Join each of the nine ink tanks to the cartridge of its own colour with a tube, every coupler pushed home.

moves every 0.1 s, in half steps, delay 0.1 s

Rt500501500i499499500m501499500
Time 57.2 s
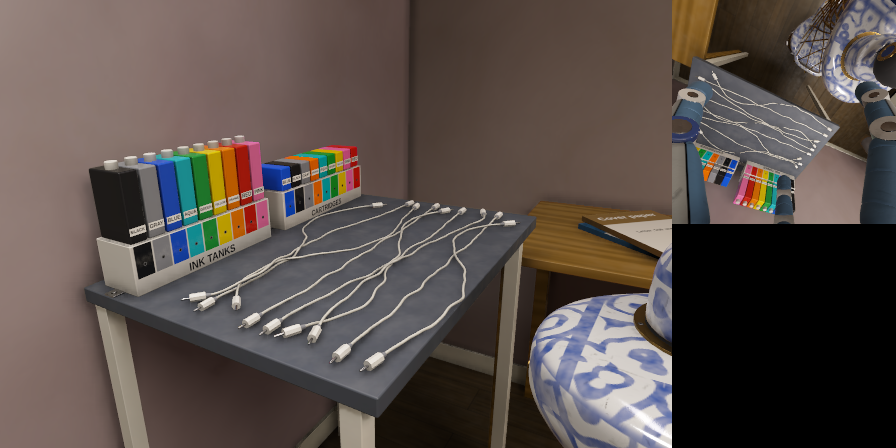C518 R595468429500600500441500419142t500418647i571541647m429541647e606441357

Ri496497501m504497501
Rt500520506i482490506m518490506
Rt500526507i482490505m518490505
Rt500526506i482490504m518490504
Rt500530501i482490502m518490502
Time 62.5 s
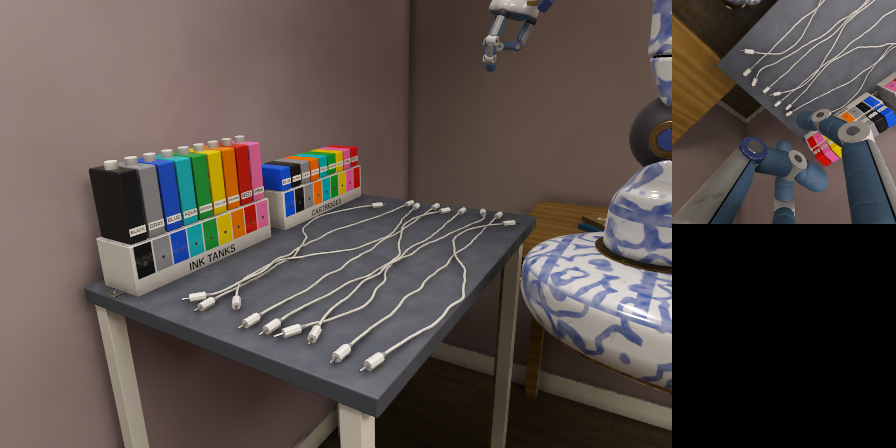C518 R580502508478597506406477524034t500529602i520511647m480512647e610441425

R465536522503538508500
R466536520503538508500
R466536520506538507500
R465536522506538507500
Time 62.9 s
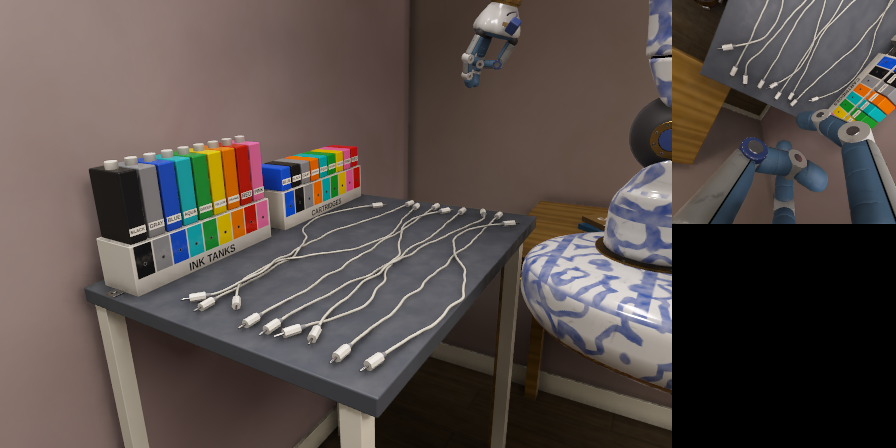C518 R572510513475596514418472549033t500529602i520511647m480512647e608441426

R465536522506538507500
R467536523506538507500
R467536521507538505500
R466536520507538505500
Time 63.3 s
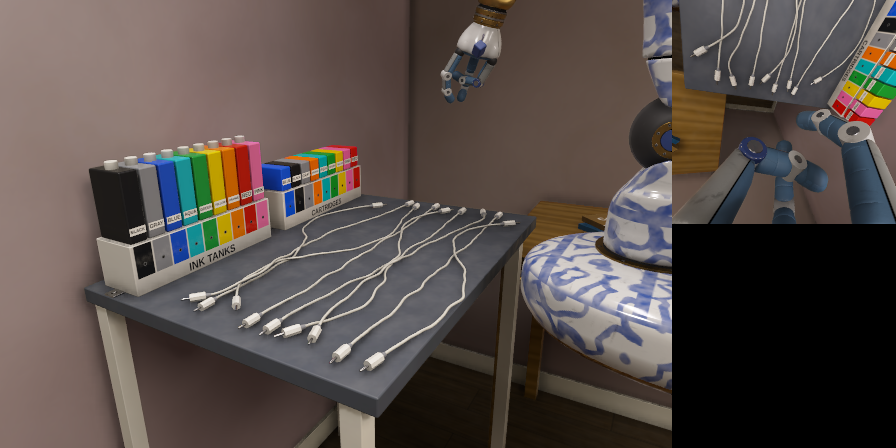C518 R564519519477594526438465571034t500529602i520511647m480512647e604442428

R463536522507538505500
R465538522507538503500
R465538522507538503500
R465536522507538503500
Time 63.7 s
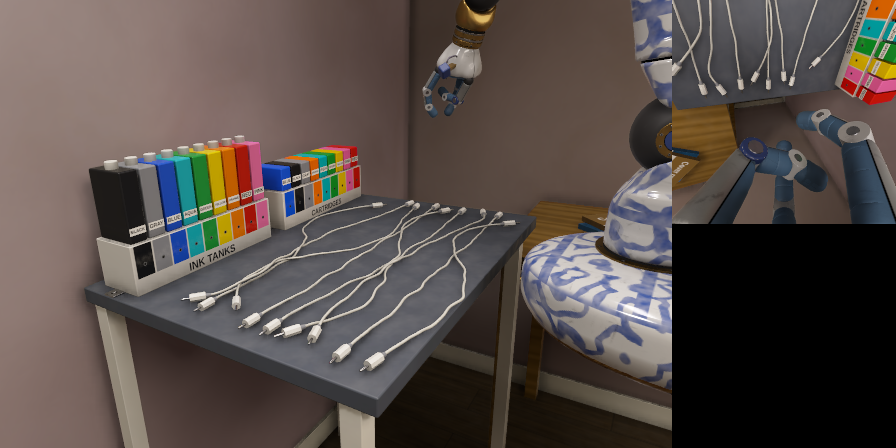C518 R556527524484592536462461583034t500529602i520511647m480512647e597443431

R465536522507538503500
R465538522510538502500
R463538522510538502500
R463536522508538501500
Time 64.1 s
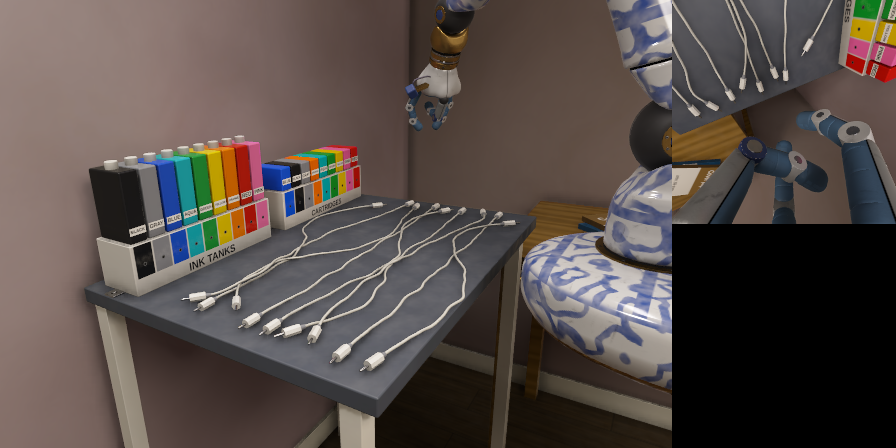C518 R549535529494589544487455588034t500529602i520511647m480512647e585448434

R465538522508540501500
R465538522509538499500
R465538522509538499500e411554500
R465538522509538499500
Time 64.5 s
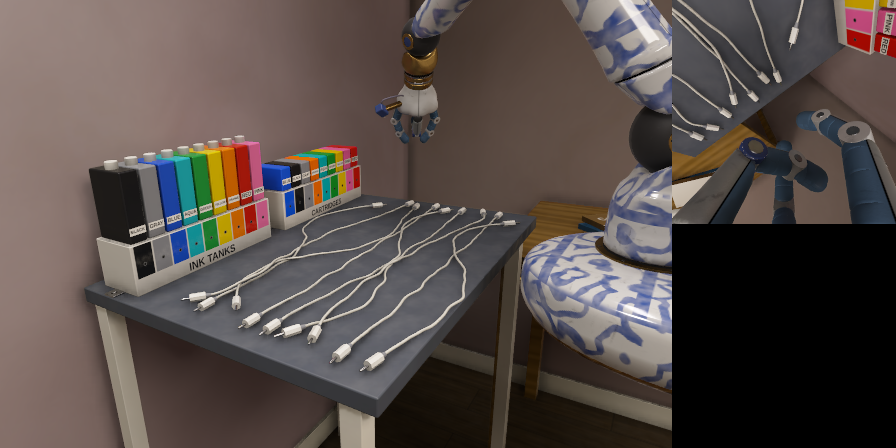C518 R542542533505587549509451587034t500529602i520511647m480512647e572454435

R462538523509538499500
R462540523508538497500
R459544526508536497500
R452556532508534497500
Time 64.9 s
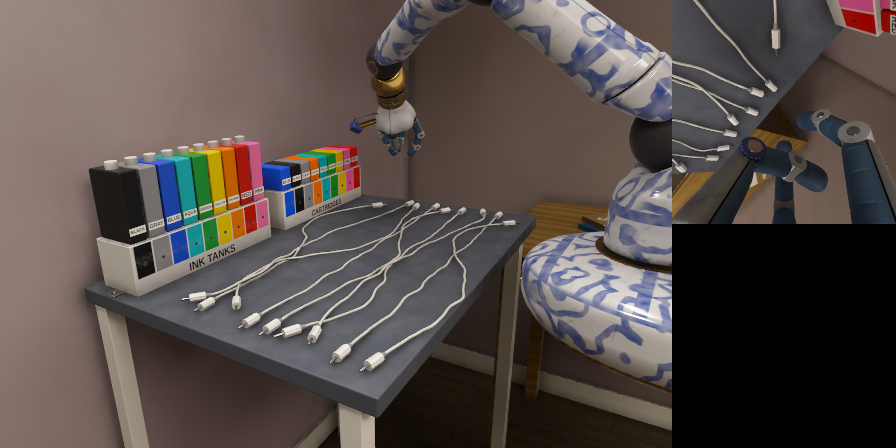C518 R535551539521584550532446578033t500529602i520511647m480511647e554469437

R449566535507528499500
R454568533504516500500
R464560524
R481536514
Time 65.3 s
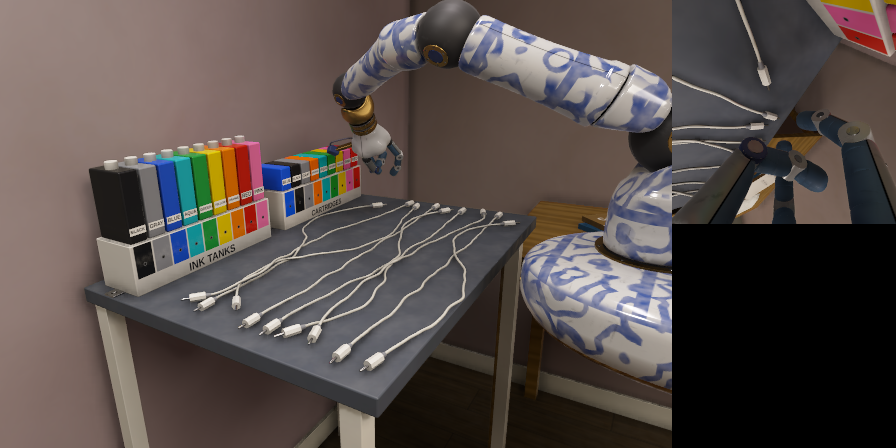C518 R525564545531582548544443569034t500529602i520511647m480512647e543489445

hold
hold
hold
hold
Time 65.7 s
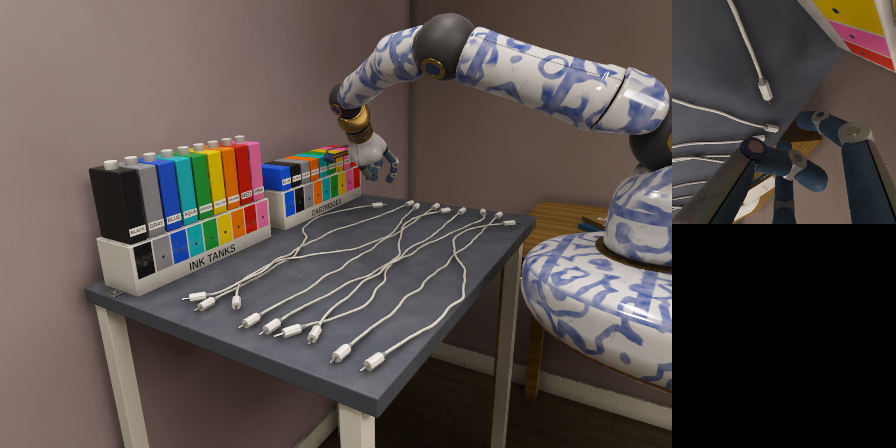C518 R523567547530582549543443569033t500529602i520511647m480512647e542494448

hold
hold
R500498500
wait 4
R497524501
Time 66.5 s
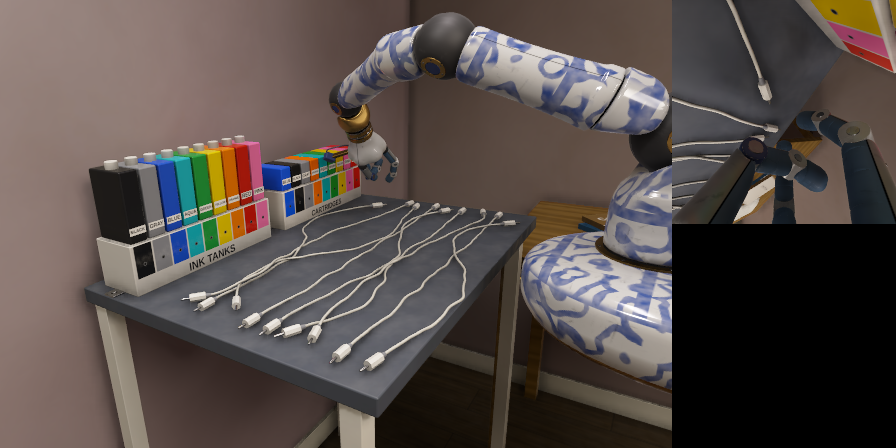C518 R523567547530582549543443569034t500529602i520511647m480512647e542493448

R494548504500502500500
R493564506
R496568505
R498558504
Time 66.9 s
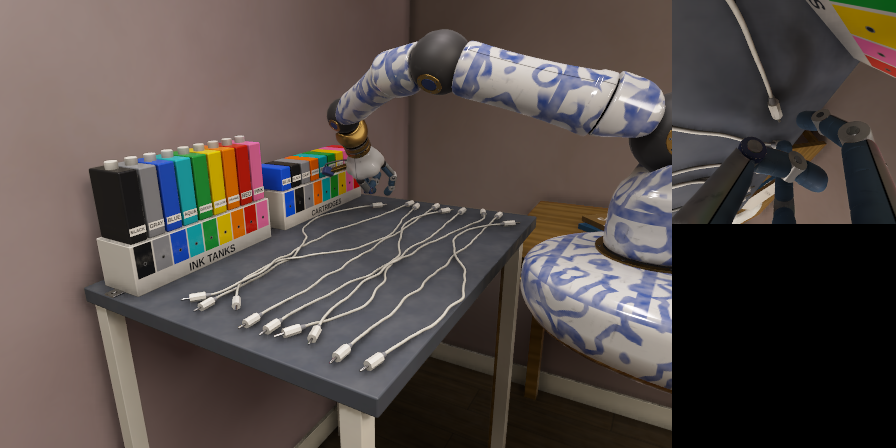C518 R522579547531582548544443569034t500529602i520511647m480512647e540501450

R499540502
R500520500
hold
R500506500498500499500i501498500m500497500
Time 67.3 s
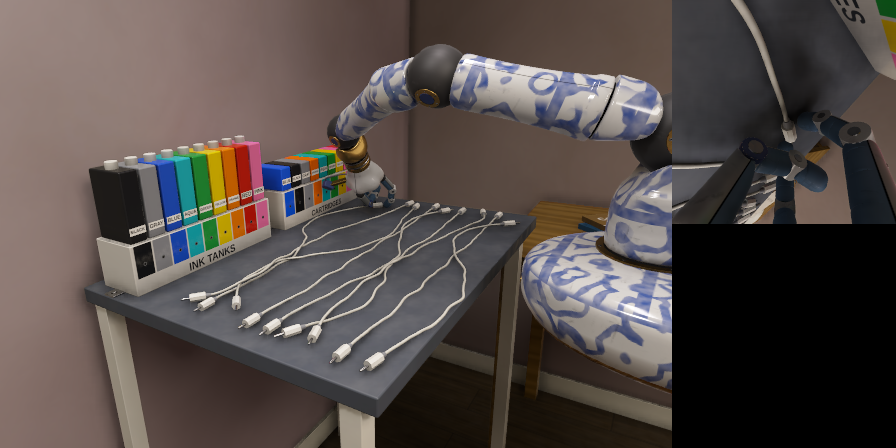C518 R522584548531582549544442569035t500529602i519513647m480513647e540505451

Ri501496500m500495500
Ri501494500m500494499
Ri502493500m499492499
R499496502i502492500m499491499
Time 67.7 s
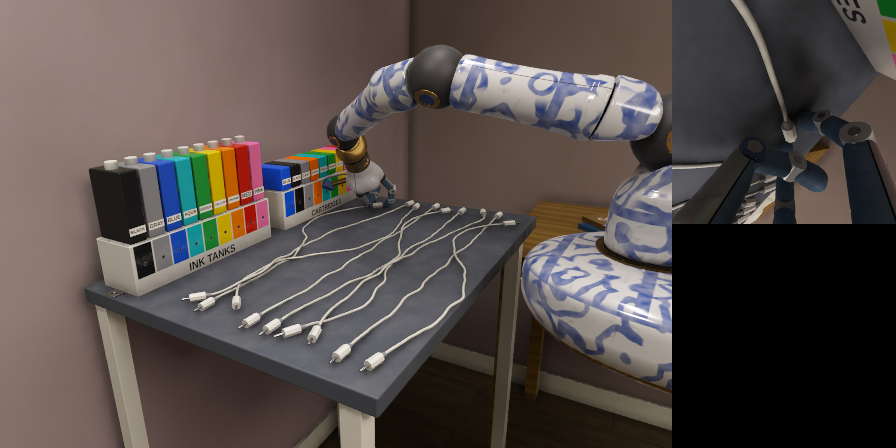C518 R522584548531582549544442569034t500529602i520512646m480512647e540505451

R498488499i502491500m499491499
R498488499i499501500m500502500
R500494500i498507500m501507501
R500502500i498506500m501506501
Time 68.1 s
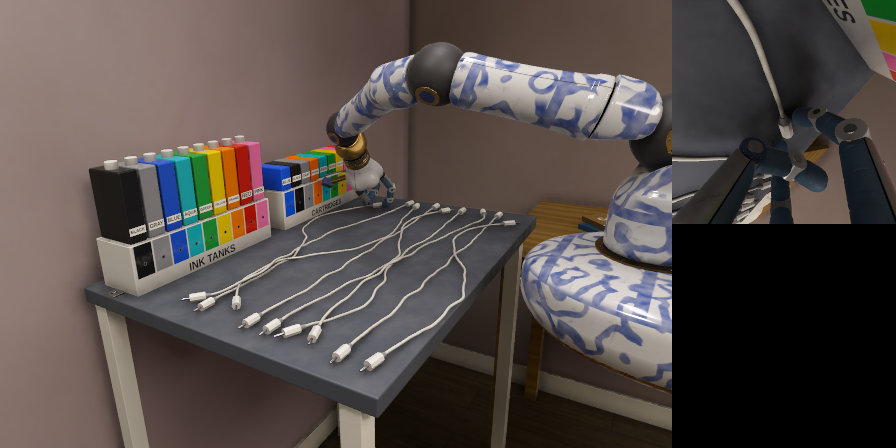C518 R522582548531582548544443569032t500529602i520510647m480510646e540504451

R500508500i500502500
hold
Ri501499500
hold
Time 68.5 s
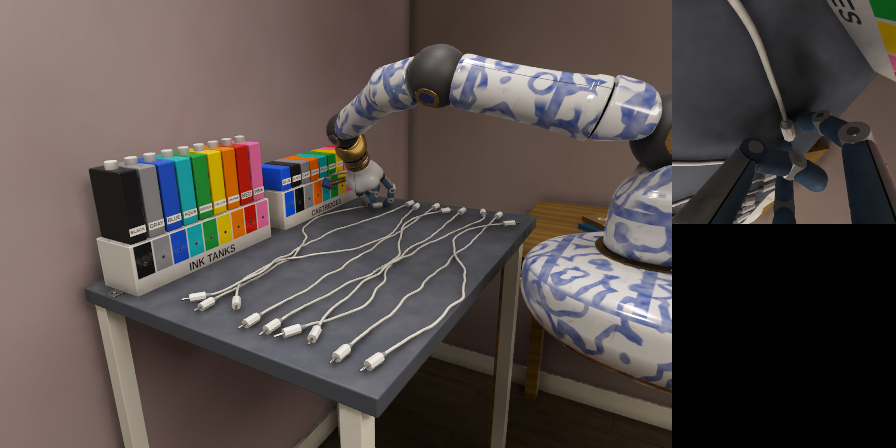C518 R522583548531582548544443569033t500529602i519512647m480512647e540504451

hold
Ri493496501m509494499
hold
Ri492496500m510494498
Ri491495499m511494497
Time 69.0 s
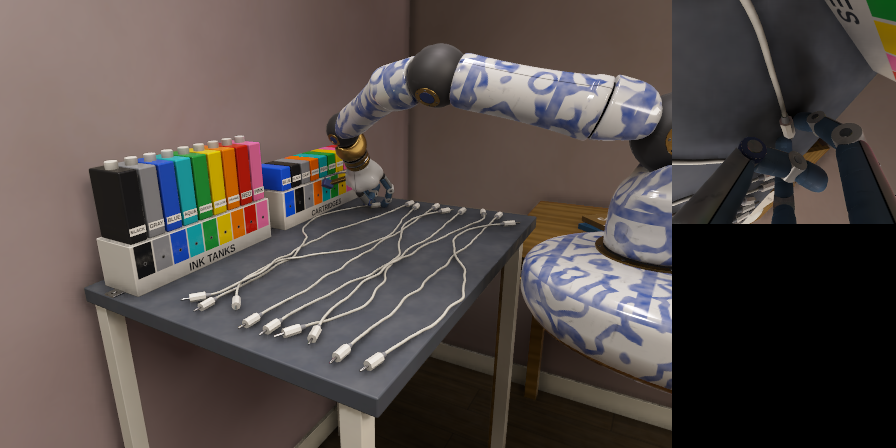C518 R522583548531582548544443569025t500529602i516509649m488507646e540504451

Ri491494498m511494496
Ri490493497m512495495
R500504500500500500500i492493497m509497497
Ri493494497m507498497
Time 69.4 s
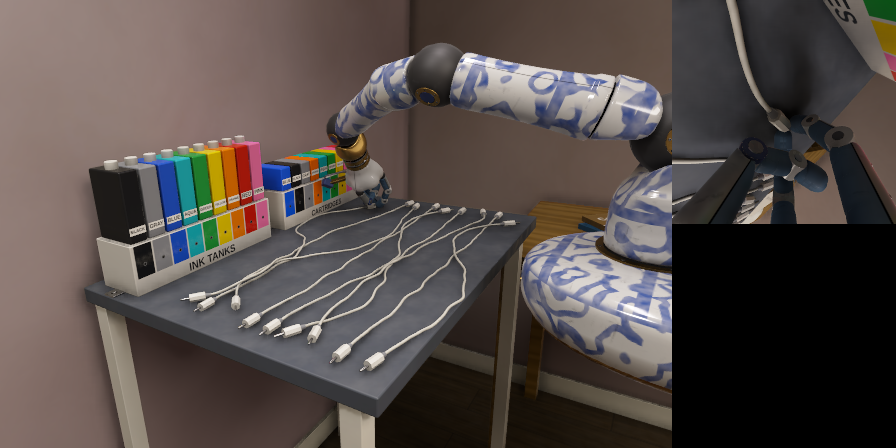C518 R522583548531582548544442569014t500529602i510508649m497501643e540504451

hold
Rt500499498i495494497
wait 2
R501500498m505500498
R501498498i496493497
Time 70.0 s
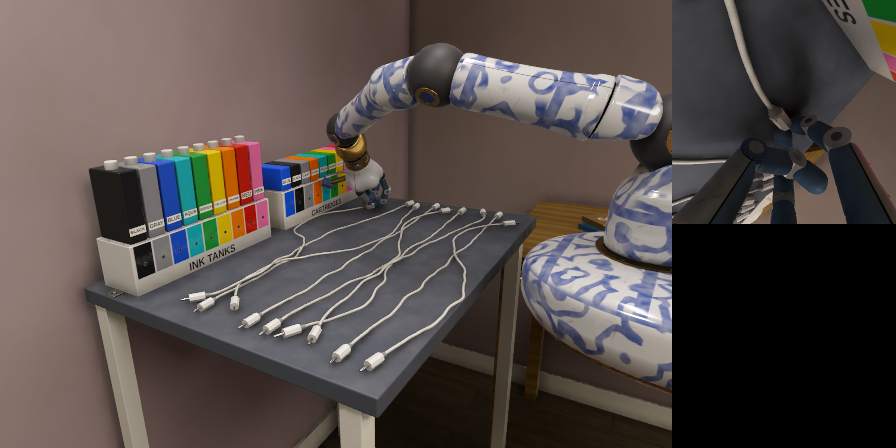C518 R522582548531582548544442569012t500528600i510507649m498500643e540504451

R500498500i496494498
Rt500500501m504502499
Rt500501502
hold
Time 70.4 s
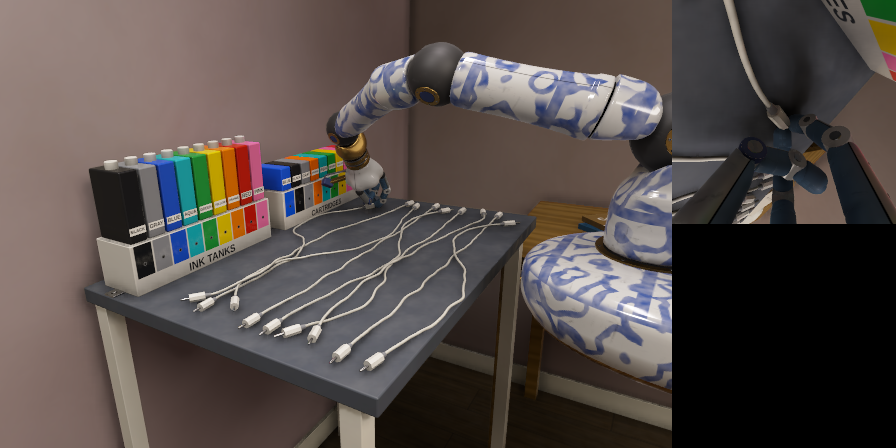C518 R522582548531582548544443569012t500528602i511505649m498500643e540504451

Rm504503499
Rt500499498
hold
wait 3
Ri508505500m492504501
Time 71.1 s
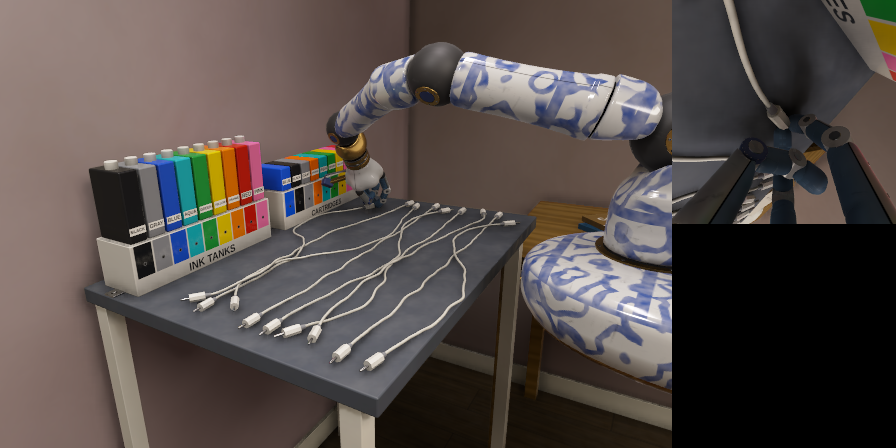C518 R522582548531582548544443569012t500528600i511505649m498500644e540504451

Rt500501501i507504499m493504500
Rt500501502i507504499m493504500
R500500500i505503501m491505502
Ri503502500m489507503
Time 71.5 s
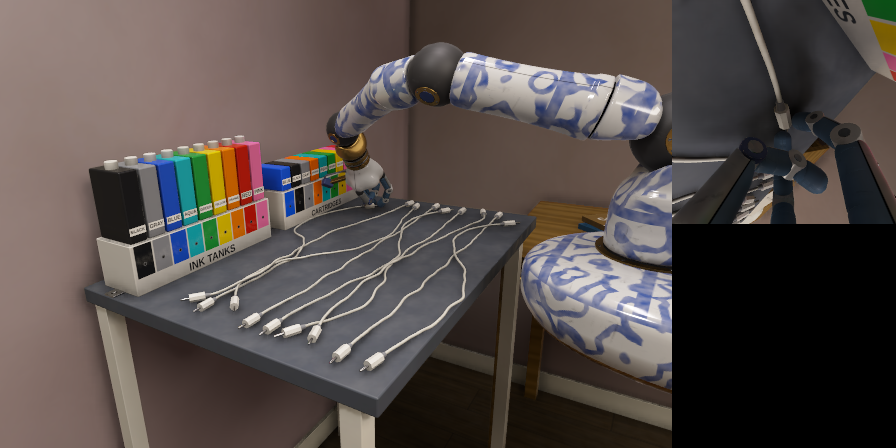C518 R522582548531582548544443569023t500528602i518509648m491504644e540504451

Rt500499498i501501499m491506503
hold
Rm498502501
hold
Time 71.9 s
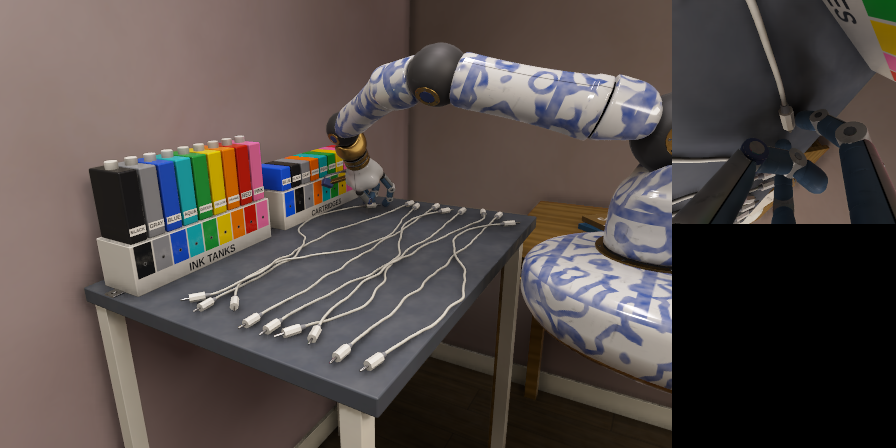C518 R522582548531582548544443569031t500528600i519511647m481510647e540504451

Rm499501500
Rt500500501
Rt500501501
R500496500t500501502
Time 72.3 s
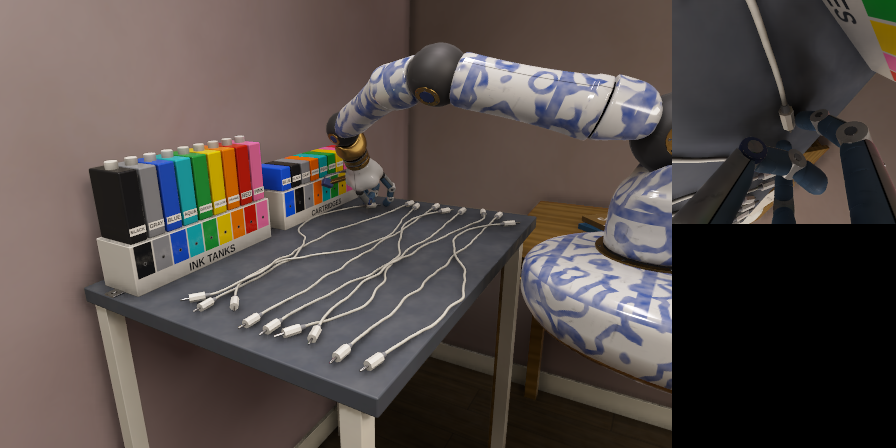C518 R522582548531582548544443569032t500528600i519511647m480511647e540504451

R500480500
R500462500i501501499
R502446501
R500440500
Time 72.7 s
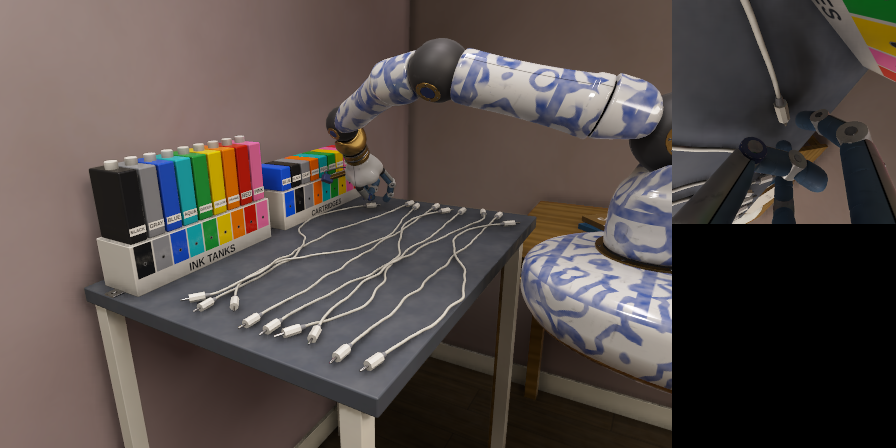C518 R522578548531582548544443569033t500529602i519511647m480511647e541502451

R500446500
R500458500
R502476501
hold
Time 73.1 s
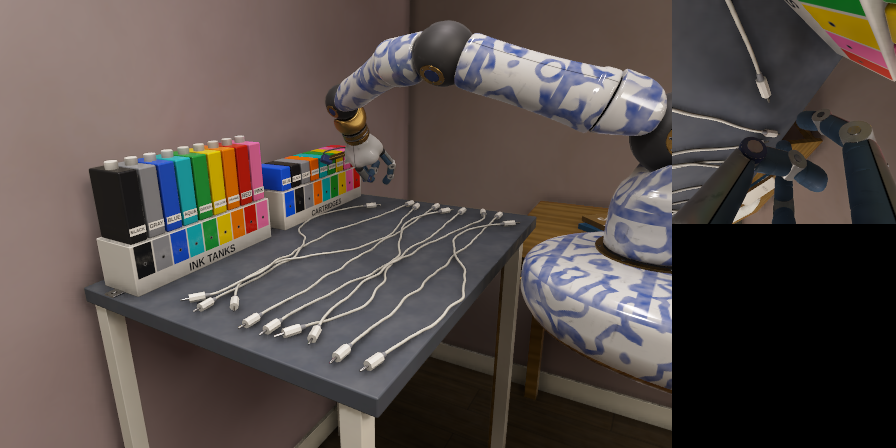C518 R522567548531582548544443569033t500529602i520512646m480511647e542495450

R500498500
hold
hold
hold
R492524499500490500500
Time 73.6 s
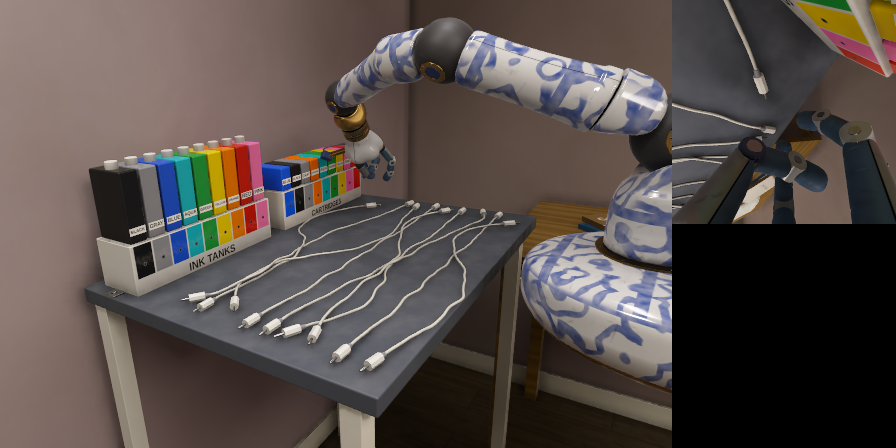C518 R522566548531582548544443569034t500529602i520512646m480511647e542495450

R486546498500482500500
R484562498500480500500
R486564498500482500500
R492554499
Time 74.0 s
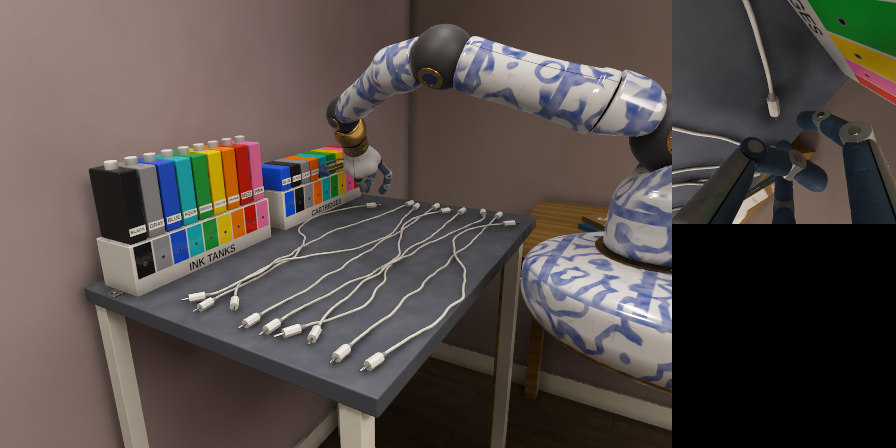C518 R518578548525582552534443574034t500529602i520512646m480511647e541499449

R496538498502496501500
R500520500
hold
hold
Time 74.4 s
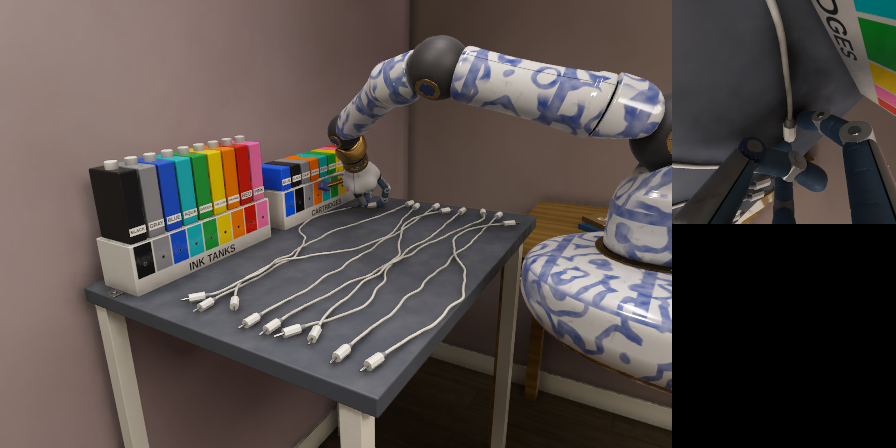C518 R518583548524581553533442574034t500529602i520512646m480511647e540501449

hold
hold
hold
Ri493496501m510495499
hold
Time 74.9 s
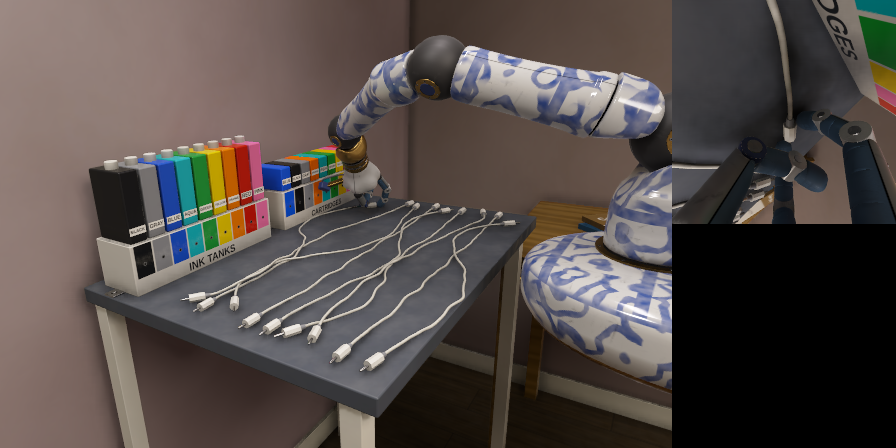C518 R518583548524582553533442575032t500529602i519511647m482510647e540501449

Ri493496501m510495498
Ri493496500m511494497
Ri493496500m511493496
Ri492495499m511494495
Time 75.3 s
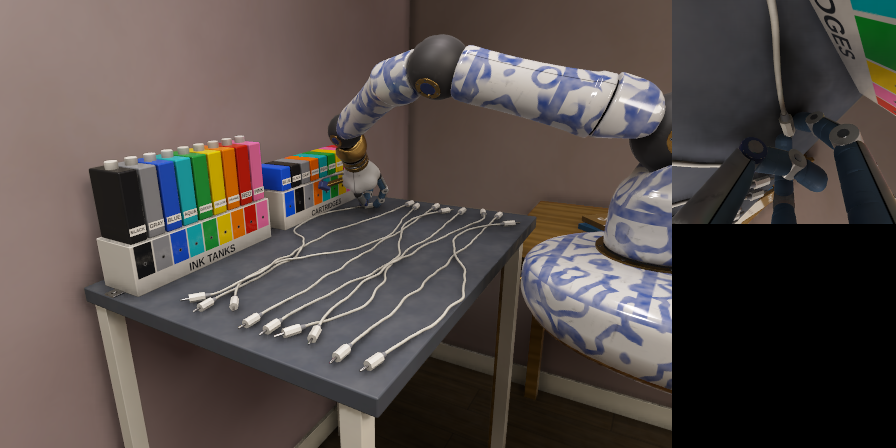C518 R518583547524581553533442574022t500529602i516509650m490505646e540501449

Ri491494498m512494494
Rm509497496
Ri493493497m504501499
Ri495494498m505498498
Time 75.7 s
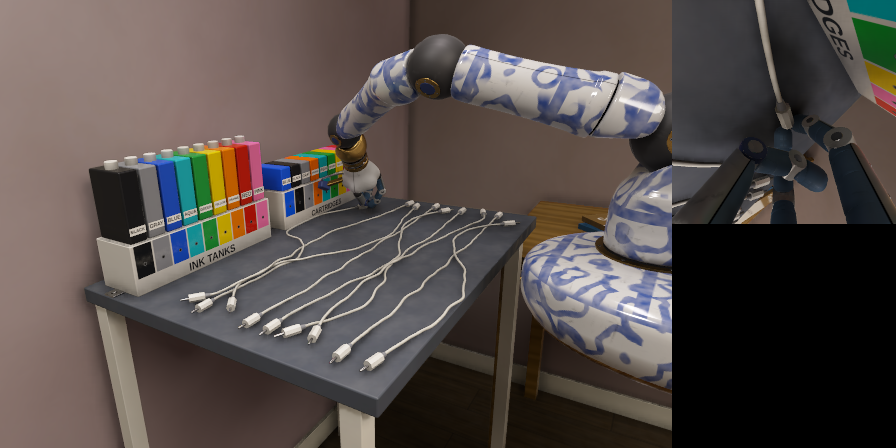C518 R518583548523581553533442574013t500529602i512509650m499500642e540501449

Rt500500499m504498498
Rt500499498
Rm501500500
Ri496494498m500502501
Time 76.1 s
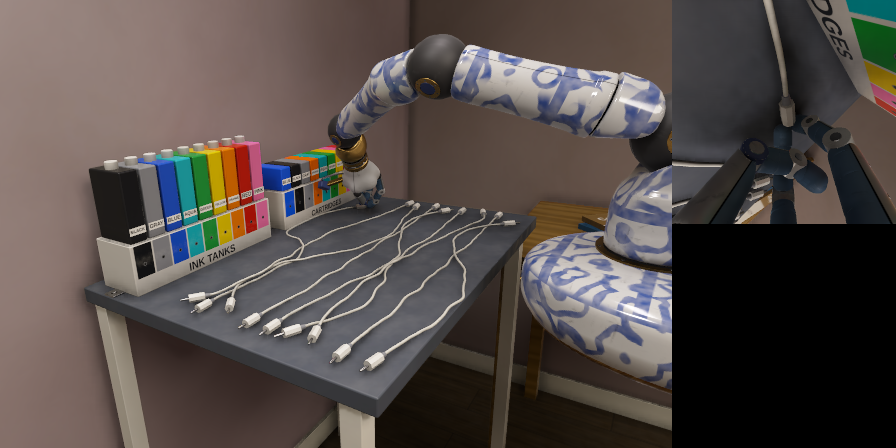C518 R518583548523581553533442574014t500528601i512509650m501498641e540501449

R503502499t500500501i497494498m499502501
R503500499m499502501
Rt500501502m499502501
R500500500
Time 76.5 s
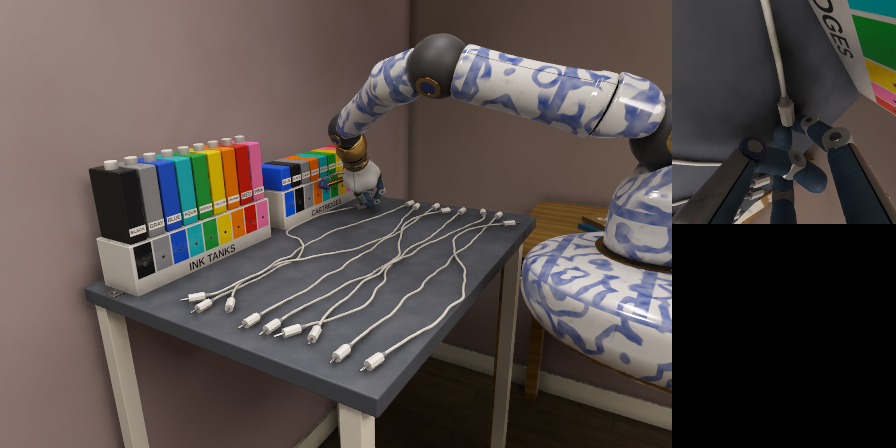C518 R518582547524581553533442574013t500528602i512508650m500499642e540501449

Ri496494499
Rt500499498m501502500
Rt500499497
Ri500500501m499500502
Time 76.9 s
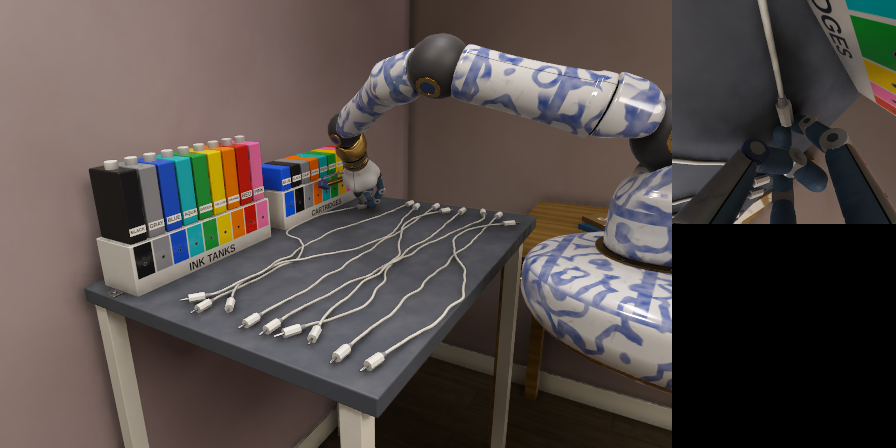C518 R518582547524581553533442574012t500528601i511508651m499499642e540501449

Ri505502500m491506502
Ri508503500m493505501
Rt500500501i508503500m493505500
Rt500500502i508503500m490506503
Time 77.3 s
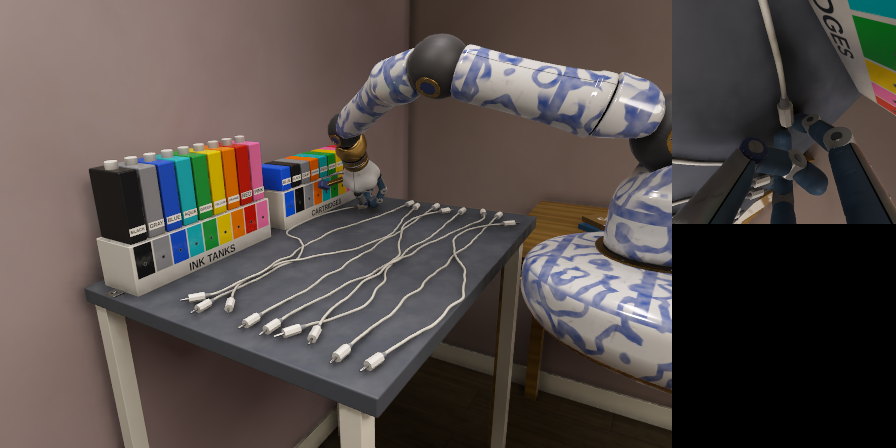C518 R518583547524582553533442574021t500528600i516510651m492503644e540501449

Rt500501502i504502499m488507504
Rt500501502i501501498m490506503
Ri500500498m495504501
Ri500500497
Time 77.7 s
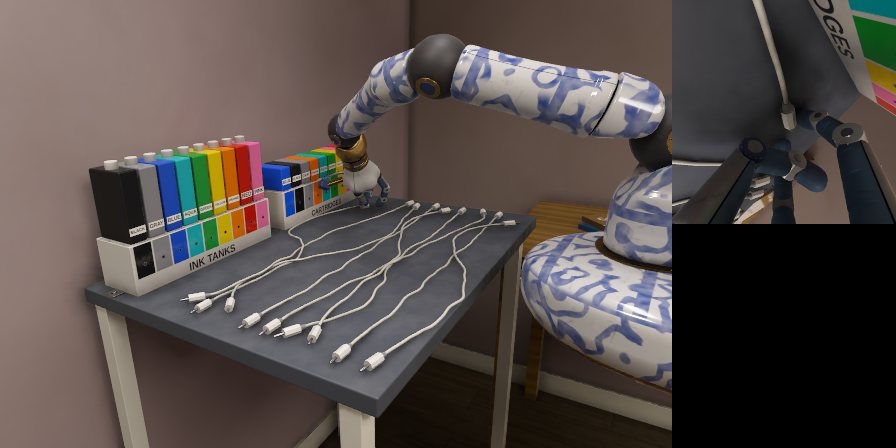C518 R518583547524582553533442575032t500529602i519512650m481509647e540501449

hold
hold
hold
Rm500501500
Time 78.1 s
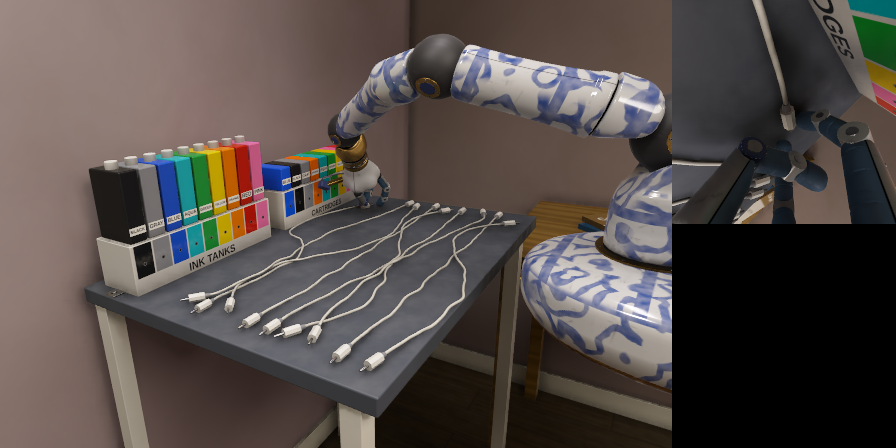C518 R518582547524582553533442575033t500529603i519512647m481511647e540501449

R500498500
R500484500
R500464500
R500448500
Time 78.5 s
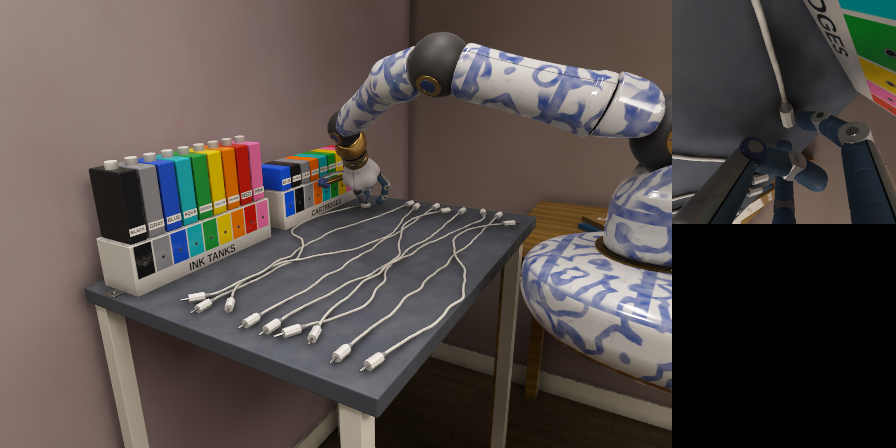C518 R518579547524582553533442575033t500529603i519512647m481511647e540499448

R500440500
R500444500
R500454500
R500472500
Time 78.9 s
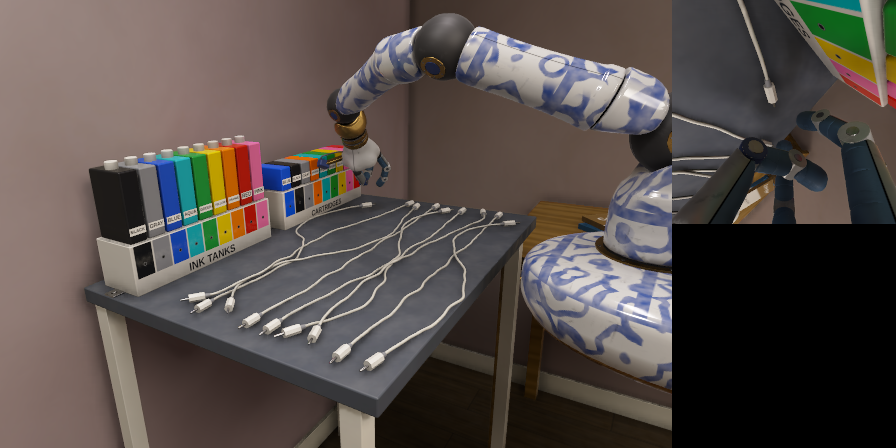C518 R518569547523582553533442574033t500529603i519512647m481511647e542494447

hold
R500498500
hold
R500500500
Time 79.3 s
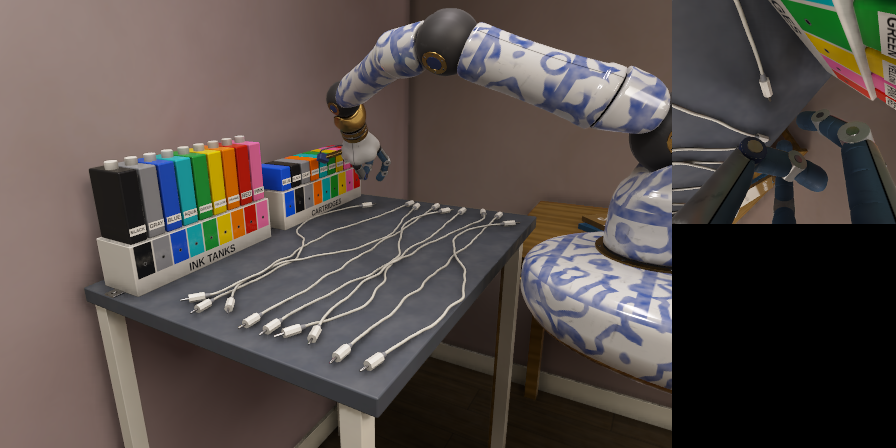C518 R518566547524582553533442574033t500529603i519512647m481511647e543492447

R497518503500494500500
R492542503500486500500
R490558504500484500500
R492564503500484500500
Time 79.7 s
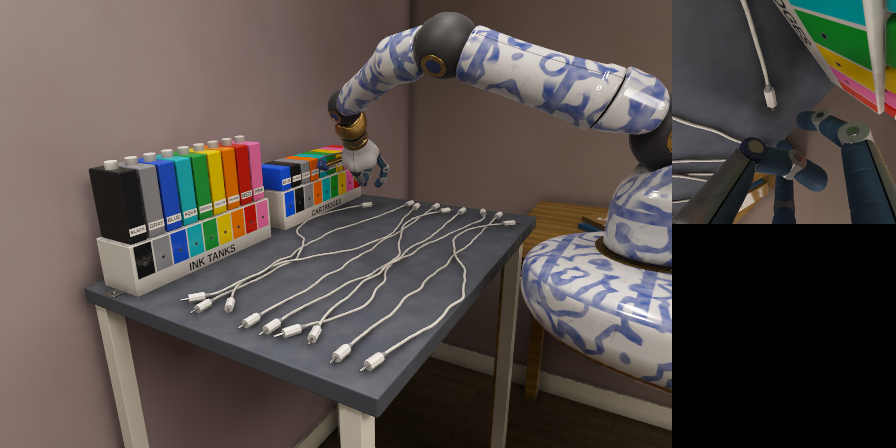C518 R516574548520581554527442577033t500529603i519512647m481512647e542495448

R495558502499490502500
R497542501
R500522500
R500508500
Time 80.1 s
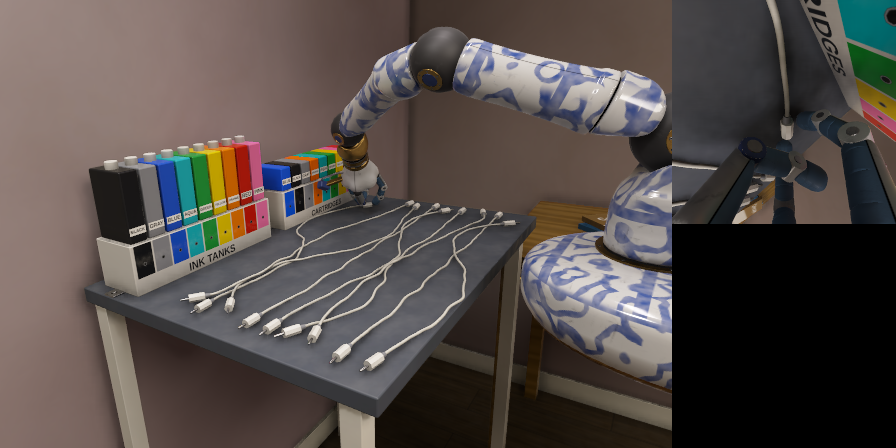C518 R515583548517582555524442578033t500529603i520512647m481512647e541499449

hold
hold
Ri495497500m504497500
Ri493495501m510494499
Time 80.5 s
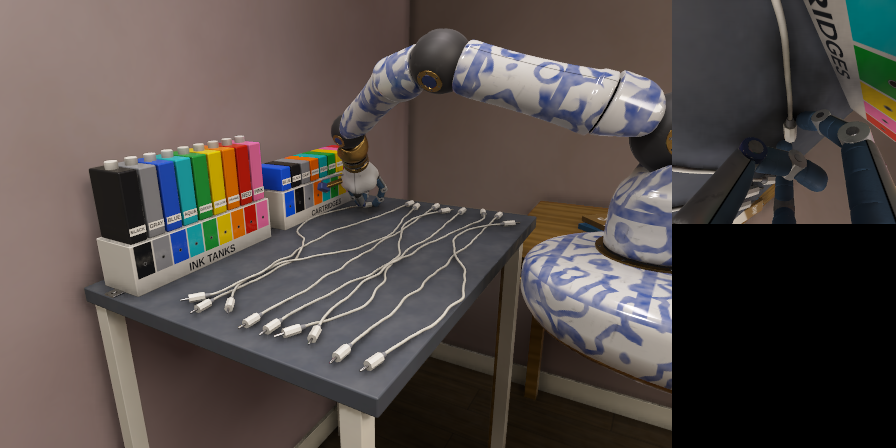C518 R515583548517582555524443578032t500529603i519511647m481511647e541499449

Ri493495501
Ri493495501m510494498
Ri492494500m511493497
Ri491493498m512493495
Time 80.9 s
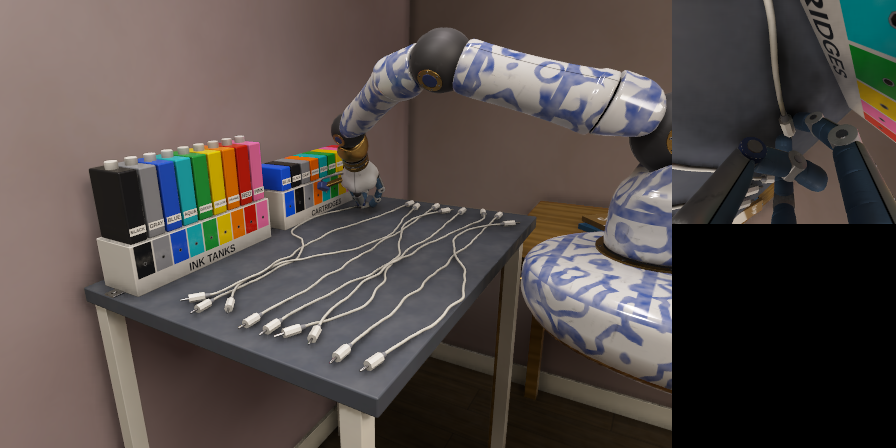C518 R515583548516582555524442578023t500529603i515509650m489506647e541498449

Rm511494494
Rm509497496
Ri492493497m506500498
Ri494492497m499504502
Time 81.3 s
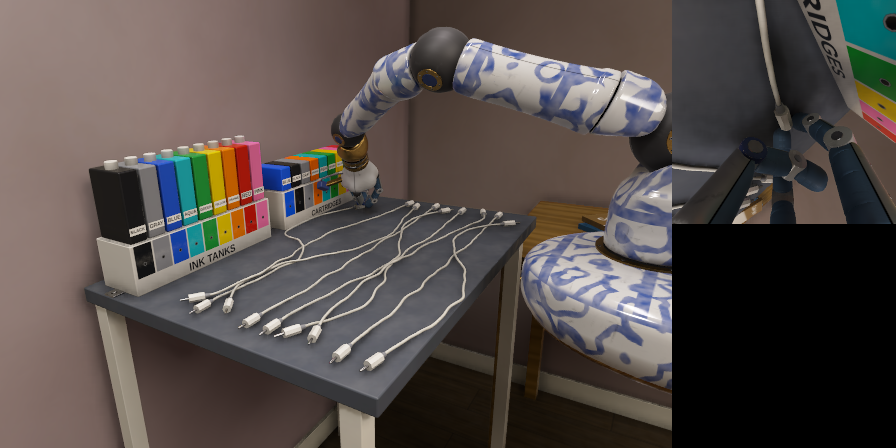C518 R515582548516582556524442578015t500529603i513509651m498501643e541498449

Ri495494497m505497497
Rt500499498m508495494
hold
Rt500499498m503499499
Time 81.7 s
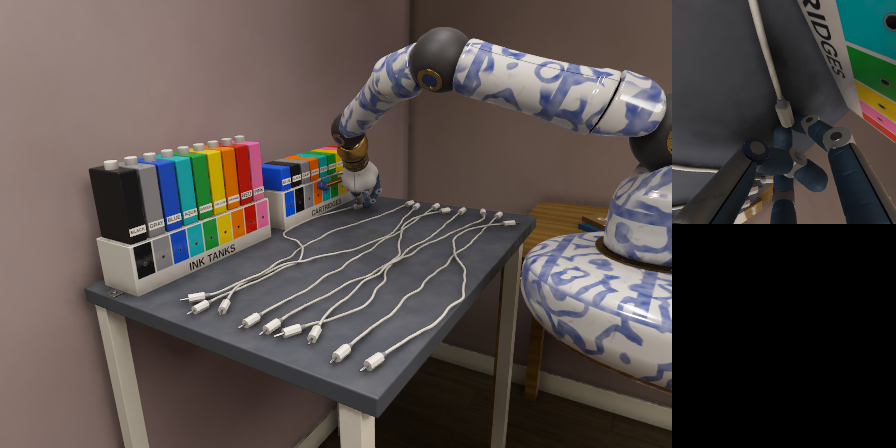C518 R515583549516582556524442578015t500528601i512509650m503497639e541498449

R503502499i496494498m498503503
R503500499i497493498m495504505
Rt500500501i498493498m496504504
R502500501i498492498
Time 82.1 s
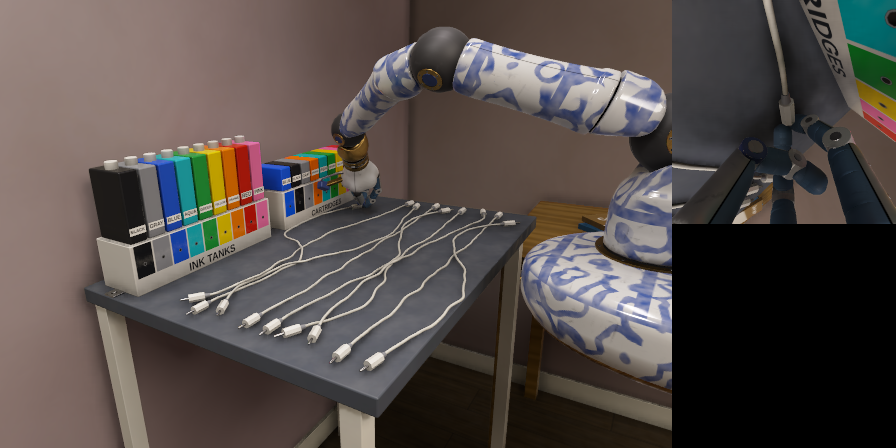C518 R515582548517582555524442578013t500528600i512508650m500498642e541498449

Rt500501502i497492498m500502500
Rm502502499
hold
Rt500499498i501499500m497501502
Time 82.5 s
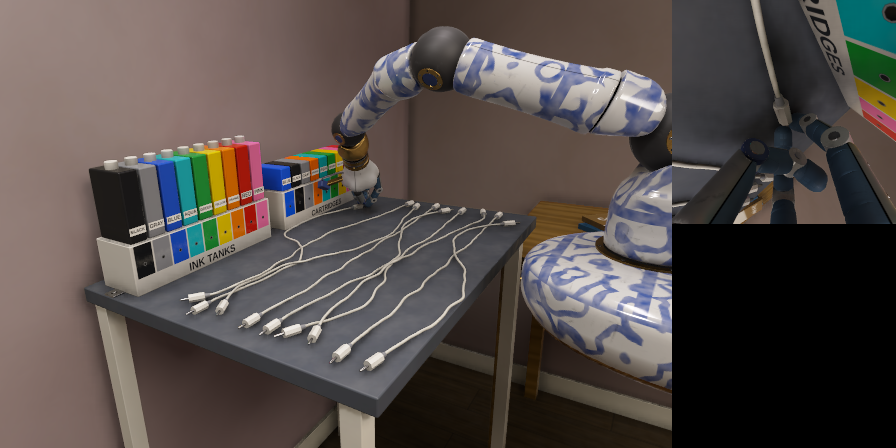C518 R515582549517582555524442578013t500529602i512506650m499500644e541498449

Ri505502501m491504501
Ri509505501m492502500
Ri508504500m491504501
R500500500i508503499m488507503
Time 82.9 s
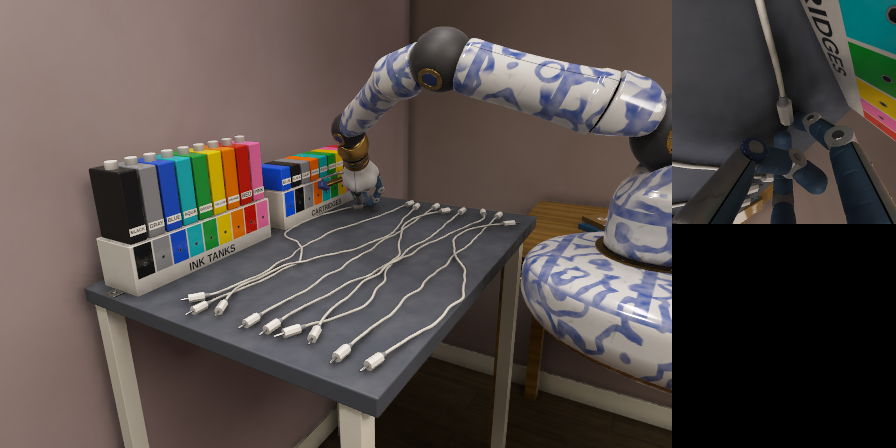C518 R515582548517582555524442578022t500527600i518510651m491503644e541498449

Ri504501499m490507503
Rt500501501i500501498
Rt500501502i498500498m497503501
Ri498500498m498502500
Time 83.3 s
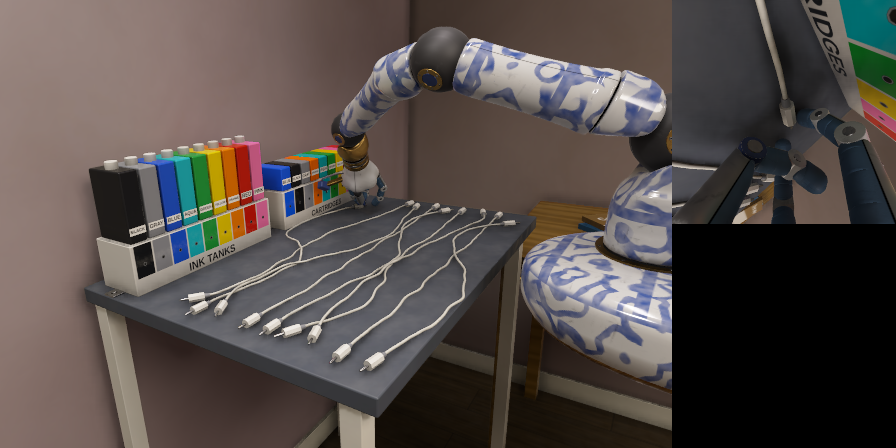C518 R515582548517582555524443578032t500528601i520511649m481510647e541498449

hold
Ri500501499
hold
hold
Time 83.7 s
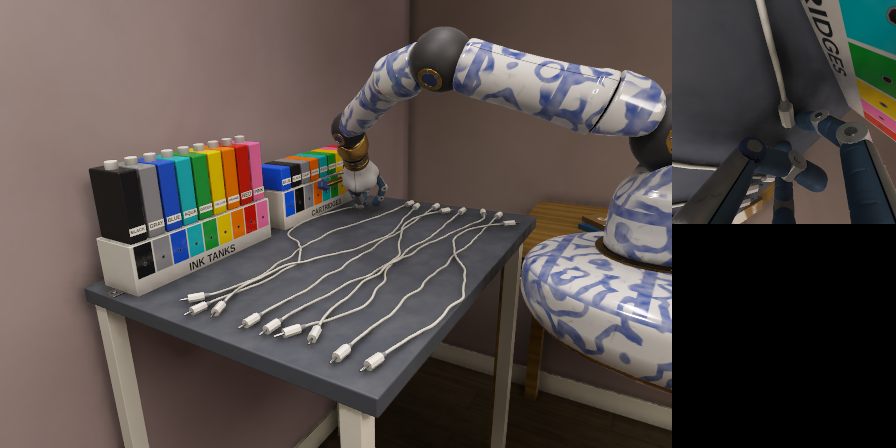C518 R515582548517582555524443578033t500529602i519511647m480511647e541498449

hold
R500480500
R500460500
R500444500
